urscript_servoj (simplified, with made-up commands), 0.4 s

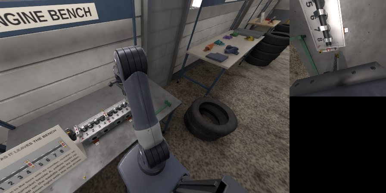R joints 15 38 81 0 61 -112, 525 -127 204, 0 0 -100, 99 11 0, 9. Torso joints 574. Base. Head -40 48. Camera 1 102 778, 51 -43 -74, -65 -76 0
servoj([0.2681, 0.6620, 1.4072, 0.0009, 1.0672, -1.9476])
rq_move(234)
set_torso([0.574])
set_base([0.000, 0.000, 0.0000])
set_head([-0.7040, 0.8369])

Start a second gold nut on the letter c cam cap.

servoj([0.2556, 0.6858, 1.4480, 0.0037, 1.0100, -2.0724])
rq_move(255)
set_head([-0.7013, 0.8373])
